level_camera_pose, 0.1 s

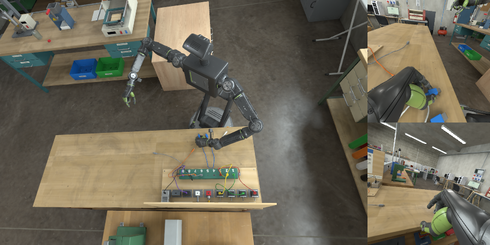R -607 1266 815, 11 79 -61, -54 -46 -70, 22, tips 15 21 124, 15 72 126, 6 43 74, -10 40 66, -21 39 59. L -94 1478 591, -14 75 65, 98 0 21, 4, tips 17 -32 124, 16 -57 126, 6 -44 72, -10 -40 64, -21 -39 57. Base. Camera 1492, -13 89 44, 99 15 0
R348817454511579439446454430022t500500500i500500500m500500500r500500500l500500500 L476870398486575565598500521004t500500500i500500500m500500500r500500500l500500500 B500500500

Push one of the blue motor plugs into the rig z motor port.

R348817454511579439446453430022t500499500i500501499 L476870398486575565598500521000t501482493i503517493m500500497r500500497l501499497
